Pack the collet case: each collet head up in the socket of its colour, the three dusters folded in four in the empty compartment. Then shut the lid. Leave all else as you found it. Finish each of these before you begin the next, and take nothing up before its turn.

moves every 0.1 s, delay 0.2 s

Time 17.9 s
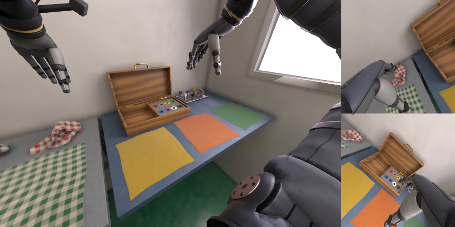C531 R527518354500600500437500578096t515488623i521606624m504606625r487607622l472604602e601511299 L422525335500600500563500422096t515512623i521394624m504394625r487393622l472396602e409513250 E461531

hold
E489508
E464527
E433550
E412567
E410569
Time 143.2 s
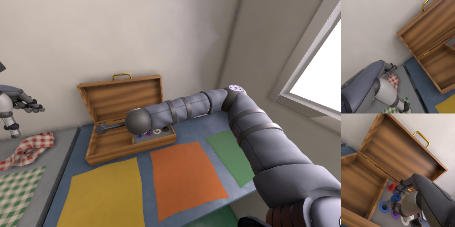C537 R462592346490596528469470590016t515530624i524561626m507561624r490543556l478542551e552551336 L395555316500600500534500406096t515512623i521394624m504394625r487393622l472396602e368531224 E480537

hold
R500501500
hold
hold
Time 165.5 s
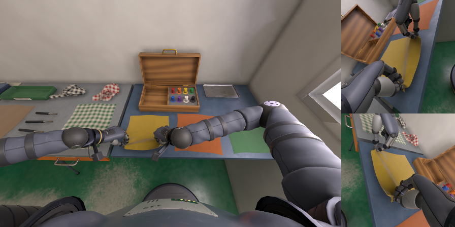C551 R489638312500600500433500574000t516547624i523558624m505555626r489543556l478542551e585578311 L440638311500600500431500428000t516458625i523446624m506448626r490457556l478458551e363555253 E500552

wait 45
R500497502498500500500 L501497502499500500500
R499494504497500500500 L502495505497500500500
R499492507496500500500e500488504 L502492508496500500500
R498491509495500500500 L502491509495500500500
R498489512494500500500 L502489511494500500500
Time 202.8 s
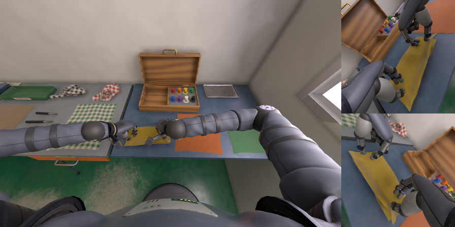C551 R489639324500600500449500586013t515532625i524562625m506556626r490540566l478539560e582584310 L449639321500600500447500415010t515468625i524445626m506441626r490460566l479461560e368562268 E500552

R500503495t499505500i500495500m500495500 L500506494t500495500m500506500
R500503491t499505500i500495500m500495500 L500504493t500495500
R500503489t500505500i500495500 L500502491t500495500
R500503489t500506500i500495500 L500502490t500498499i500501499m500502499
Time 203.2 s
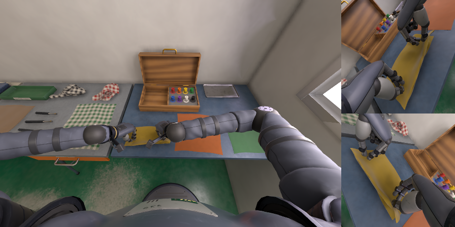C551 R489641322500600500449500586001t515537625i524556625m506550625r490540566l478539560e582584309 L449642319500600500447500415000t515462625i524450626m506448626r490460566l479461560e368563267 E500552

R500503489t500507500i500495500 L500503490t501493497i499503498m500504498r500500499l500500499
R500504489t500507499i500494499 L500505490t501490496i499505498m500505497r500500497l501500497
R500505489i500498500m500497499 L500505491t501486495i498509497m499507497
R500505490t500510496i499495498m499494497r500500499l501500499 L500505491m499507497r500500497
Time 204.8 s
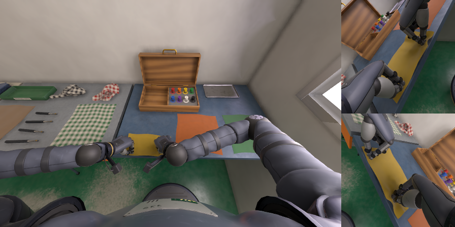C551 R489645303500600500449500586000t514545625i524549625m504548626r490540558l479540553e579592306 L449645303500600500447500415000t515458624i524452625m505452624r490459557l479459552e365564259 E500552

hold
Rr500501499l500501499
Rt503520492i496490496m501490494r500502499 L499500500t502484493i496509496m500507496
R500498500t504532484i494485493m500484490r500501500l500500501 L499496500t504473486i494514493m499512492r500500501l500500501
R501494500t506539478i493481490m499481487 L500490501t505467481i493518491m499515490
R501489501t506539478m499481487l501500500 L502484503t505467481
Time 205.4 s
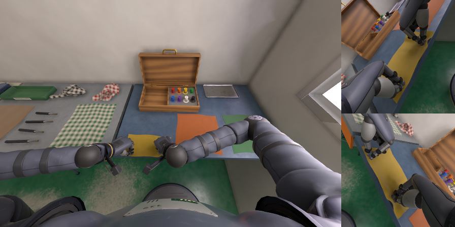C551 R489645303500600500449500586000t514545625i524549625m504548626r490542556l478542551e579592306 L449645303500600500447500415000t515457623i524452625m506453624r490457556l478459551e365564258 E500552

R502486503i492483491r500501499l500500499 L504480503500501500500t504470482i493517491
R505483505e506487506 L507481505500503500500t503484491i497505497m500503496r500501501l501501501
R510482506500499500500t505535479 L509484506500507500500t501512501i501484502m501483501r500503504l501501504e502493509
R515484509500496500500t503522488i496490495m499492493r500499502l501500501 L509489505500511500500t501532504i503467502m501466502r500502508l501502507
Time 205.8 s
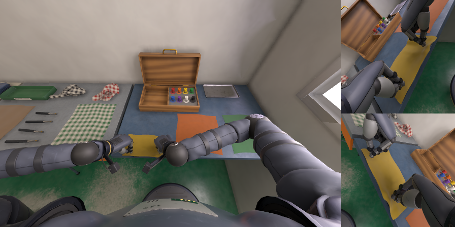C551 R489641303500600500449500586000t516549624i525548625m506547625r490543556l478541551e579591307 L449639303500600500446500416000t515453622i524454624m505453624r490457557l478459552e365562257 E500552

R518488511500494500500t500496498i499507500m501512501r500499503l501498506 L506493504500515500500t500534504i501471501
R522491512500493500500t499478501i499519501m501524503r500498508l501498505 L505496502499517500500t499527501i499480499m500479500r500500504l500501504
R524492513500494500500i499520501m499521502r500499505l501498507 L505496503500517500500i498491498r500500502
R525492514500494500500t499476502i500514501m499515501 L506496504500516500500t500505499m500497500
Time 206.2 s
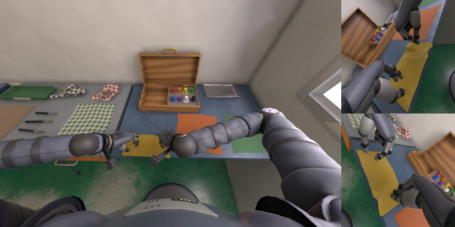C551 R496633307500600500444500583000t517549622i526552625m507552625r490542558l478540554e591581307 L453633306500600500431500427044t515481625i526423627m506422626r490459564l479461558e365558260 E500552

R525493514500494500500i499507500m499504498r500500502l500500502e533479487 L508496504500516500500
R525493514500494501500r500500502l500500501e532478485 L509496504500517500500i500499500
R525493513499494500500t500498500 L509496505500517500500
R525493513499494500500r500500502 L509495505500516500500
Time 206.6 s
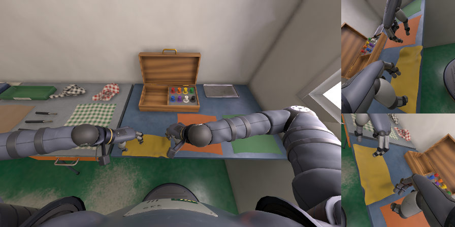C551 R507630313500600500436500577030t515525624i525569626m506570626r490541563l479539559e605573301 L456632307500600500416500446057t515489624i524417625m506417625r490460566l479461559e367556265 E500552

R525492514500494500500 L509495505500516500500
R524492514500494500500r500499501 L509495505500517500500
R523493513500494500500 L509495505500517499500
R521494512500495500500 L509495505500516499500e508494517
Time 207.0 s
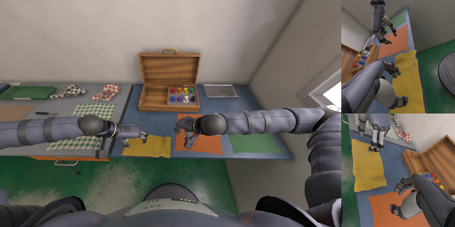C551 R518627319500600500429500571032t515523624i524570626m506570625r490541566l479539559e616565294 L460630309499600500405500469057t515489624i524417625m506417625r490460566l479461559e370554273 E500552

R519494510500496500500 L508496504500514500500
R516495508500497500500 L506497503500512500500
R513497507500497500500 L505497503500510500500
R509498505 L503498502500507500500
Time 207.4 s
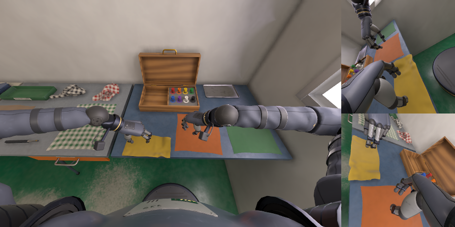C551 R527624324500600500424500565032t515523624i524570626m506570625r490540566l479539559e622560287 L464628311500600500400500491057t515489624i524417625m506417625r490460566l479461559e373553279 E500552

R506498504500498500500 L502498501500504500500
R503499502 L501499500500502500500
L501500500500501500500
hold
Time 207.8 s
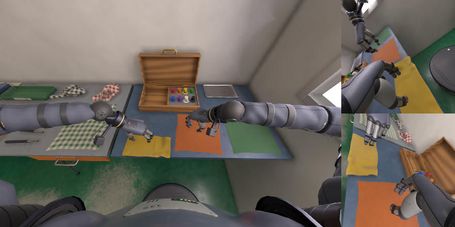C551 R530624327500600500422500563032t515523624i524570626m506570625r490540566l479539559e624559285 L465627312500600500400500501057t515489624i524417625m506417625r490460566l479461559e374553281 E500552

L500500500
hold
L501502500
L502505500
L504508500500501500500
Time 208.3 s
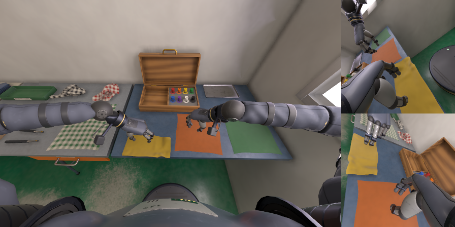C551 R530624327500600500422500563032t515523624i524570626m506570625r490540566l479539559e624559285 L465627312500600500400500501057t515489624i524417625m506417625r490460566l479461559e375553282 E500552

L505511500
L506514501500502500500
L507515501
L506517500500501500500e509505511
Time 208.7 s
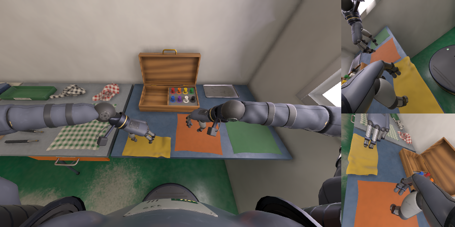C551 R530624326500600500422500563032t515523624i524570626m506570625r490540566l479539559e624559285 L467631312500600500400500502057t515489624i524417625m506417625r490460566l479461559e377555285 E500552

L504518500
L502517501
L501516500
L500514500
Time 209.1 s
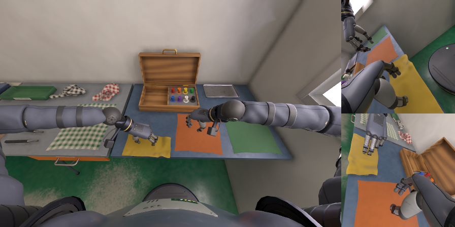C551 R530623326500600500422500563032t515523624i524570626m506570625r490540566l479539559e624559285 L469639313500600500400500504057t515489624i524417625m506417625r490459566l479461559e379558288 E500552

L500512499
L500509500
L500505500
hold
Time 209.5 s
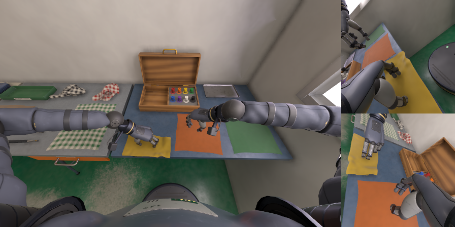C551 R530623326500600500422500563032t515523624i524570626m506570625r490540566l479539559e624559285 L469645313500600500400500504057t515489624i524417625m506417625r490460566l479461559e381561289 E500552

L499502500
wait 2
Lt500494500i500505500m500505500
hold
Li500505500
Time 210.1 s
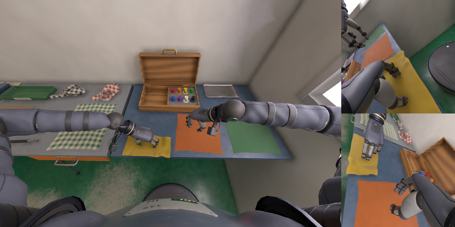C551 R530623327500600500422500563032t515523624i524570626m506570625r490540566l479539559e624559286 L470645313500600500400500504057t515489624i524417625m507417625r490460566l479461559e380561289 E500552

Lt500495500i500505500m500505500
Li500505500m500505500
Lt500496500
Lt500496500i500505500m500504500
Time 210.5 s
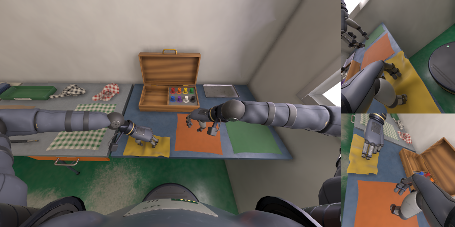C551 R530623327500600500422500563032t515523624i524570626m506570625r490540566l479539559e624559286 L469645313500600500400500504046t515484624i524423625m507423625r490460566l479461559e380561289 E500552

Lt500496500m500504500
Lt500496500i500504500m500504500
Lt500496500i500504500m500504500
Lt500495500i500504500m500504500
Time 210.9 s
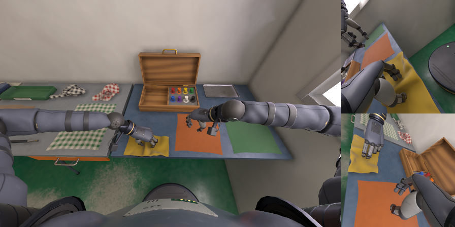C551 R530623327500600500422500563032t515523624i524570626m506570625r490540566l479539559e624559286 L469645313500600500400500504037t515481624i524429625m507429625r490460566l479461559e381561289 E500552

Li500504500m500504500
Lt500495500i500504500m500504500
Lt500495500i500504500m500504500
Lt500495500i500504500m500504500
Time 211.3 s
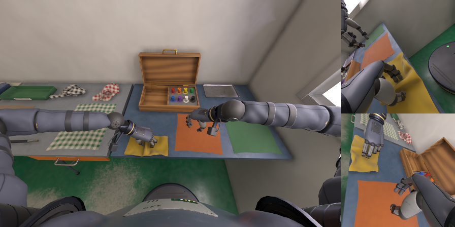C551 R530623327500600500422500563032t515523624i524570626m506570625r490540566l479539559e624559286 L469645313500600500400500504030t515478624i524432625m507433625r490460566l479461559e381561289 E500552

Lt500495500i500504500m500504500
Lt501495500i500504500m500504500
Lt501495500i500504500m500504500
Lt501495500i500504500m500504500
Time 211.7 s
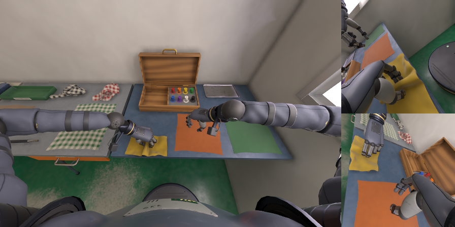C551 R530623327500600500422500563032t515523624i524570626m506570625r490540566l479539559e624559286 L469645313500600500400500504019t514472625i524438625m507438625r490459566l479461559e381561289 E500552

Lt500495500i500504500m500504500
Lt500494500i500505500m500505500
Lt500494500i500505500m500505500
Lt500494500i500505500m500505500
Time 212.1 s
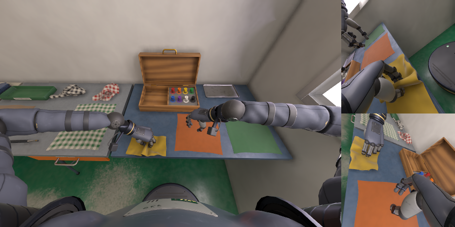C551 R530623327500600500422500563032t515523624i524570626m506570625r490540566l479539559e624559286 L469645313500600500400500504009t515467625i524443625m507443625r490460566l479461559e381561289 E500552

Lt500494500i500505500m500505500
Lt500493499i500505500m500505500
Lt501497499i499506499m499506499
Lt501494498i499504499m499502499
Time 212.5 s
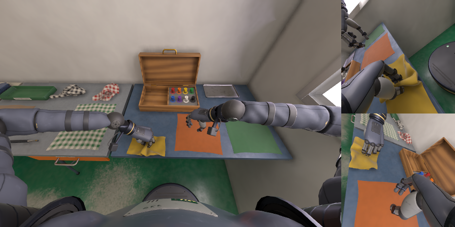C551 R530623327500600500422500563032t515523624i524570626m506570625r490540566l479539559e624559286 L469645313500600500400500504001t514464626i524448626m507447626r490460566l479461559e381561290 E500552

L499503499t502479493i497508496m499509495r500500499l500500499
Lt504465485i496513493m498514491r500500497l501500497
Lt506456477i494518490m498519488
Lr500500497
Li493517491r500500497l501500497
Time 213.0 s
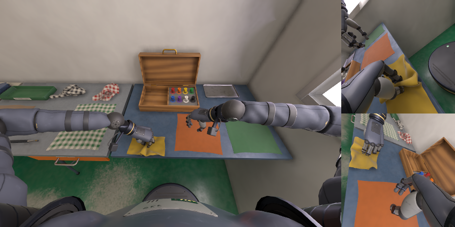C551 R530623327500600500422500563032t515523624i524570626m506570625r490540566l479539559e624559286 L469645313500600501400500504000t514464625i524449625m508448626r490459564l479461558e381561289 E500552

Li493518491
Lm498520488r500500497
Lr500500497l500500498
hold
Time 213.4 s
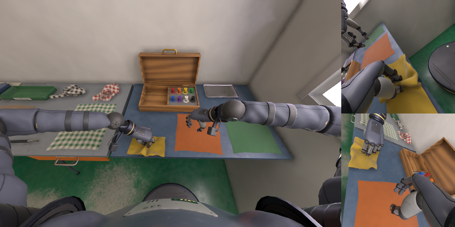C551 R530623327500600500422500563032t515523624i524570626m506570625r490540566l479539559e624559286 L469645313500600500400500504000t514463625i524449625m506448626r491460560l480461554e381561289 E500552

Lr499499498l500499498
L499501499
L499499500l500499499
L500495500r500499499l500499499
L500491500
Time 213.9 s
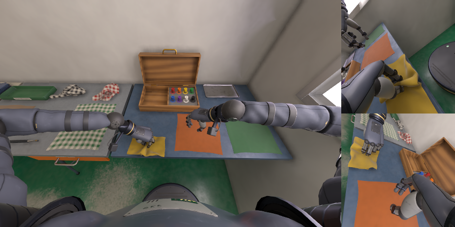C551 R530623327500600500422500563032t515523624i524570626m506570625r490540566l479539559e624559286 L469645313500600500400500504000t514463625i525449625m506448626r490459557l479460552e380560289 E500552

L500488500r500499499l500499499
L500486501r500499499
L500485501
L500485501r500499499l500499500e498489499
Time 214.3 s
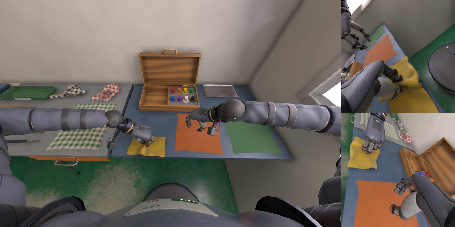C551 R530623327500600500422500563032t515523624i524570626m506570625r490540566l479539559e624559285 L469640313500600500400500504000t514463625i525449625m506448626r490458556l478459551e379559288 E500552

L500486501e500491500
L500488500
L500491500
L500493500
